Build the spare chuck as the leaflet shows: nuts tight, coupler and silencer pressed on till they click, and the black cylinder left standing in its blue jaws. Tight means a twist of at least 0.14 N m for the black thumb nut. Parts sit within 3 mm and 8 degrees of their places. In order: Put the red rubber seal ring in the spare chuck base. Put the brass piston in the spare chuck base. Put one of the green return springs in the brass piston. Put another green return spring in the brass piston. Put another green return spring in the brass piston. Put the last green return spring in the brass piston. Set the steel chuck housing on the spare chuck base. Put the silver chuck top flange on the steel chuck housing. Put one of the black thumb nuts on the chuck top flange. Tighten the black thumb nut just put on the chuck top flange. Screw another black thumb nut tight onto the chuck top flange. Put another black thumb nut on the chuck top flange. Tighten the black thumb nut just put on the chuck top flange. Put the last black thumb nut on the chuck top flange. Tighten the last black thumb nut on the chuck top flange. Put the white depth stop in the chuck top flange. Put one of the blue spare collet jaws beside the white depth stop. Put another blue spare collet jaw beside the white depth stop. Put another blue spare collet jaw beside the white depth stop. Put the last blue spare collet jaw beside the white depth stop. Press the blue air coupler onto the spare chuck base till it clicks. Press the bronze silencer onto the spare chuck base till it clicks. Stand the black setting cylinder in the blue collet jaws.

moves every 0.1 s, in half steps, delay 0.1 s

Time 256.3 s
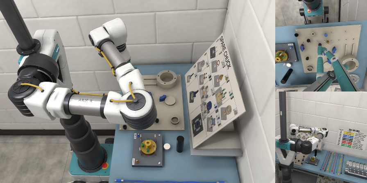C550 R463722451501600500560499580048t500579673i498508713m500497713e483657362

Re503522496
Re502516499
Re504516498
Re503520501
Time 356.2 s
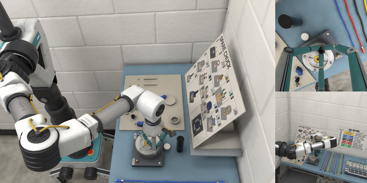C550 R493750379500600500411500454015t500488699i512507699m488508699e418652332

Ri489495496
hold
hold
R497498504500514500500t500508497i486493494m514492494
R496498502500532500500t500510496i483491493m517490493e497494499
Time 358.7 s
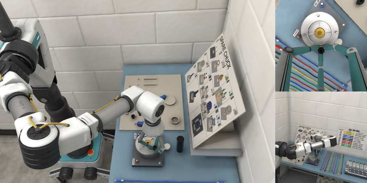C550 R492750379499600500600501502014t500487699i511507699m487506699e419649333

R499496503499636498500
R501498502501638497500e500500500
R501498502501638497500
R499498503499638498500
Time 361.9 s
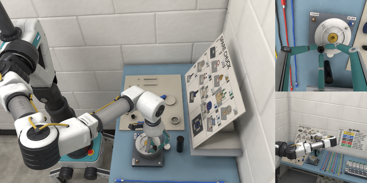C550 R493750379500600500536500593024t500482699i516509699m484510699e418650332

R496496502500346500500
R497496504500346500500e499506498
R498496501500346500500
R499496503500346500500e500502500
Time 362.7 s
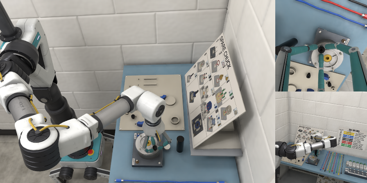C550 R493750379499600500401499514024t500482699i516509699m484510699e418651332

R496498502500354500500
R497498504500394500500
hold
hold
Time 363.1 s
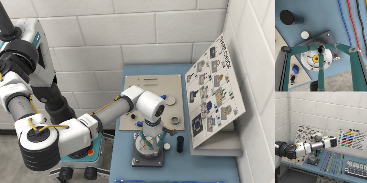C550 R493750379500600500416499446024t500482699i516509699m484510699e418651332

R498496501
hold
hold
Rt500504500i496498500m504497500
hold
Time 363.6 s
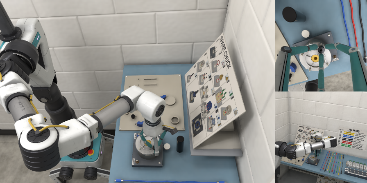C550 R493750379500600500421499439024t500482699i516509699m484509699e418651332

R497498504500506500500t500504500i496498500m504498500
R497498504500514500500t500499500i500499500m501500500
R497498504499538498500t500505498i493496497m508496497
R498498501499562498500t500511496i485492494m514491494
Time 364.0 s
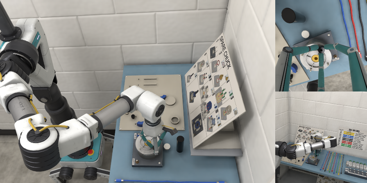C550 R493750379500600500418499443018t500485699i514508700m487508700e418651332

R498498501499594498500t500510497i486493495m513492495e500500500
R498496501500616500500m512491495
R499496503500630500500e501494502
R497498504500634500500
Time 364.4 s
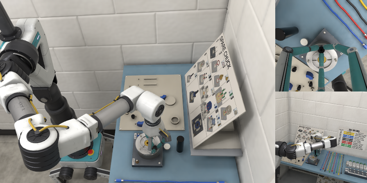C550 R493750379500600500400500493015t500487698i513506699m488508699e418651332

R497498504499636498500t500510497i485493495m514490494
R497496504499636498500t500511496i483492494m516489493e500500500
R497496504499638498500t500513495i481491492m517488492
R499496503500638500500i481492493e501494502
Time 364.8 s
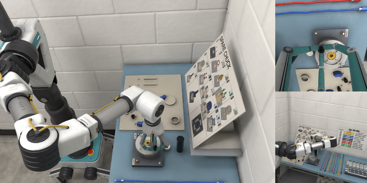C550 R493750379500600500425500566015t500487698i513506699m489508699e418651332

R499498503500636500500
R499496503500636500500m516488493
R497496504499636498500e500500500
R497496504499638498500
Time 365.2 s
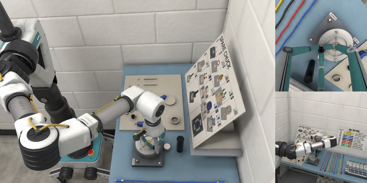C550 R493750379499600500495500600015t500486698i513506699m489507699e418650332

R497496504499638498500e501494502
R499498503499636498500
R499498503500636500500e501494502
R499498503500636500500
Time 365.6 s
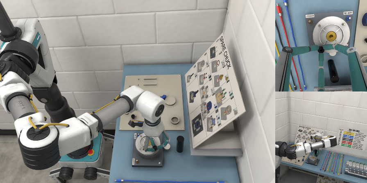C550 R493750379500600499568501573015t500486698i512506699m488507699e418650333

R499496503501638497500
R499498503499638498500e496500497
R496498502499638498500
R499498503500636500500e501494502
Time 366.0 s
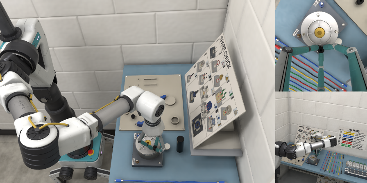C550 R493750379500600499600500503014t500486698i512506699m488507699e418649333

R499498503500636500500
R499496503499636498500
R497496504499638498500e496500497
R497498504499638498500
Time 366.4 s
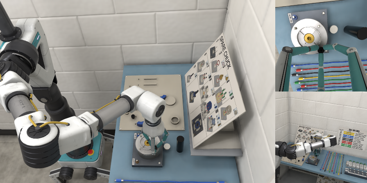C550 R493750379499600499572500431014t500486698i511506699m488507699e419648333

R496498502499638498500e497494499
R498498501499636498500
R499496503499636498500e497494499
R499498503500630500500
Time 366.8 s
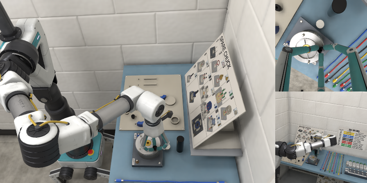C550 R493750379500600499500499400014t500487698i512507699m488507699e419648333

R497498504500592500500
R497498504500550500500t500511497i486493494m515489494
Rt500508498i488495496m512491495
Rt500509497i487494495m513490494
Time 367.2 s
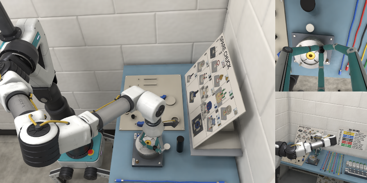C550 R493750379499600500452499412015t500487698i512507699m488507699e419648333

Rt500508498i488495496m512491495
hold
R498498501500496500500t500504499i494497498m506495498
R498498501500492500500t500500499i499500500m500499500
R498498501500464500500t500499500i501500500m499500500e496500497
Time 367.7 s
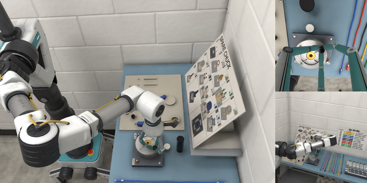C550 R493750379499600500452499412015t500486699i512507699m488507699e419648333

R497498504500418500500t500499500i501501500m499501500
R497498504500378500500t500499500i501501500m499501500e500500500
R499498503500354500500
R498496501500348500500
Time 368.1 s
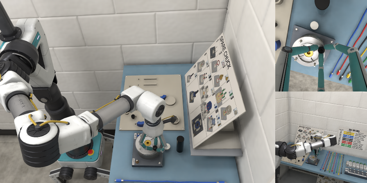C550 R493750379500600500488500401020t500485698i514508699m486508700e419648333

R498496501500346500500i501500500m499501500e498510496
R496496502501346502500
R499496503501346502500e500500500
R499498503501346502500
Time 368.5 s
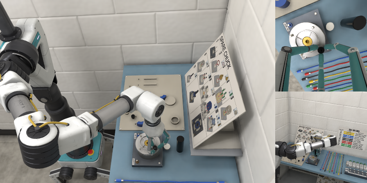C550 R493750379500600500569500428021t500484698i515509699m485509700e418648333

R499498503500346500500t500499501
R496498502500346500500i501501500e499506498
R496496502500346500500
R496498502500346500500
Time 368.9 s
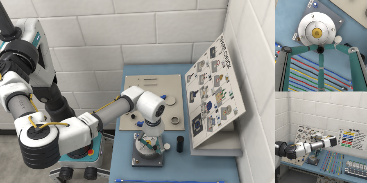C550 R493750379500600500600500509023t500483699i515509699m485509700e418649333

R499496503500346500500t500499500e499506498
R498498501498346501500
R499496503498346501500t500499500m499500500e500500500
R497498504498346501500
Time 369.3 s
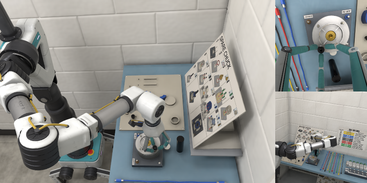C550 R493750379500600500555500583024t500482699i516509699m485509700e418650332

R497498504501346502500
R496498502501346502500e499506498
R498496501500346500500
R498496501500346500500e500500500
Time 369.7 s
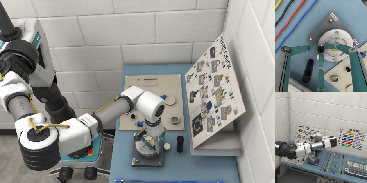C550 R493750379499600500469500595024t500482699i516509699m484509700e418651332

R499496503500346500500
R499498503500346500500
R499498503500346500500e499506498
R496498502500346500500
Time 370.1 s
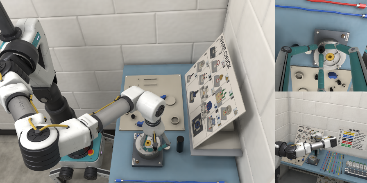C550 R493750379500600500407500535024t500482699i516509699m484509700e418651332

R496496502500346500500e500500500
R496498502500372500500
R498498501500420500500
hold
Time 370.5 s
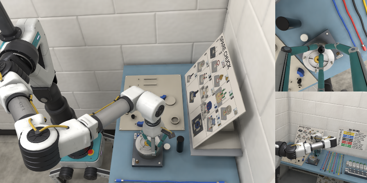C550 R493750379500600500413500451024t500482699i516509699m484509700e418651332

hold
hold
hold
R497496504t500502500i498498500m503498500
Rt500505500i496497500m505497500
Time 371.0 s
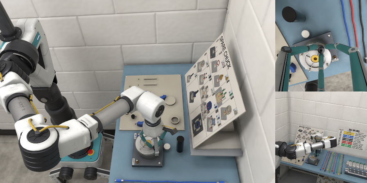C550 R493750379500600500421500439024t500482699i516509699m484509700e418651332

R497496504500506500500
R497498504500514500500t500505500i495498500m501500500
R499498503500538500500t500503499i495497498m505497498
R496498502500562500500t500508497i488493495m513492495
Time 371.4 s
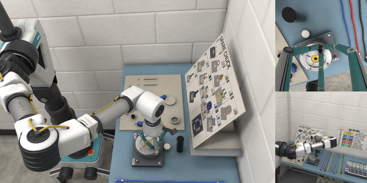C550 R493750379500600500419500441018t500486700i514508700m487508700e418651332

R496498502499594498500t500510496i485492494m515490494e500500500
R496498502499616498500i485494494m513491494
R499496503499630498500e501494502
R499496503500634500500
